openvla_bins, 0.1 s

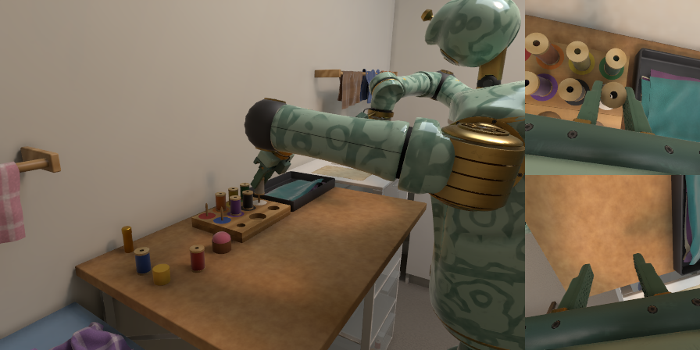R 314 -38 1015, -10 94 34, -79 -28 54, 55. L -10 21 1009, -45 70 56, 62 -21 76, 28. Base. Camera 1238, -1 -96 -26

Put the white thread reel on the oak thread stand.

128 128 128 128 128 128 128 129 129 128 128 128 128 0 128 128 128
